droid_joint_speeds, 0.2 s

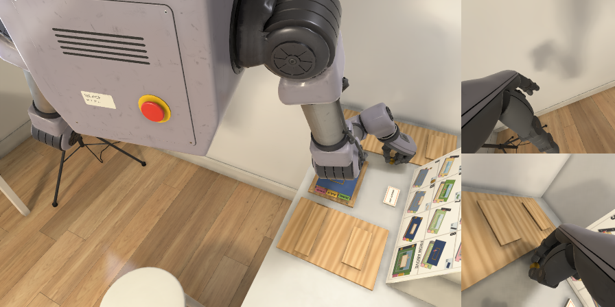R joints 11 16 56 -23 -56 81, 456 -517 766, 0 0 -100, 32 -95 0, 9, tips 15 32 124, 21 56 125, 5 56 125, -12 41 57, -28 39 52. L joints 0 21 100 19 -62 4, 487 386 893, 0 0 -100, -100 0 0, 96, tips 15 12 123, 26 -105 124, 5 -106 125, -16 -106 122, -40 -102 103. Torso joints 644. Base. Camera -405 -270 1619, 65 23 -73, 29 -96 -5

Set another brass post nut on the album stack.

[-0.10, 0.05, 0.41, 0.13, -0.29, -0.14, 1.00, 0.000, 0.005, 0.001, 0.000, 0.000, 0.000, 0.000, 0.000, 0.000, 0.000, 0.009, -0.003, -0.001, 0.003, -0.005, 0.00, 0.00, 0.00, 0.00, 0.00, 0.00, 0.00, 0.000, 0.000, 0.000, 0.000, 0.000, 0.000, 0.000, 0.000, 0.000, 0.000, 0.000, 0.000, 0.000, 0.000, 0.000, 0.000, 0.000, 0.000, 0.00]
